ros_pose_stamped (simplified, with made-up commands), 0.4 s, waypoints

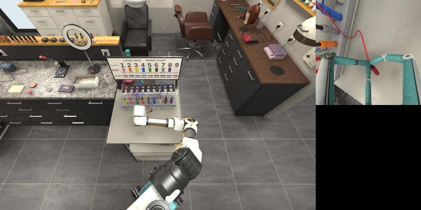R 529 -328 957, 24 -22 -95, -59 74 -32, 0, tips 0 0 166, 8 6 166, -7 4 166. Base. Head -42 57. Camera 27 -55 2044, 40 -35 -85, -66 -75 0
pose: {position: {x: 0.5293, y: -0.3278, z: 0.9570}, orientation: {x: -0.328, y: 0.930, z: -0.144, w: 0.079}}
gripper: {position: 0.0000}
thumb: {thumb_x: 0.0000, thumb_y: -0.0003, thumb_z: 0.1662}
index: {index_x: 0.0077, index_y: 0.0061, index_z: 0.1664}
middle: {middle_x: -0.0071, middle_y: 0.0037, middle_z: 0.1661}
base: {forward: 0.0000, left: 0.0000, turn_left: 0.000}
head: {pan: -0.725, tilt: 1.003}

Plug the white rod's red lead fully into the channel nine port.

pose: {position: {x: 0.5420, y: -0.4095, z: 1.0273}, orientation: {x: -0.402, y: 0.868, z: -0.262, w: 0.130}}
thumb: {thumb_x: 0.0000, thumb_y: 0.0059, thumb_z: 0.1625}
index: {index_x: 0.0014, index_y: 0.0010, index_z: 0.1621}
middle: {middle_x: -0.0003, middle_y: 0.0002, middle_z: 0.1622}
base: {forward: 0.0000, left: 0.0001, turn_left: 0.000}
head: {pan: -0.723, tilt: 1.003}
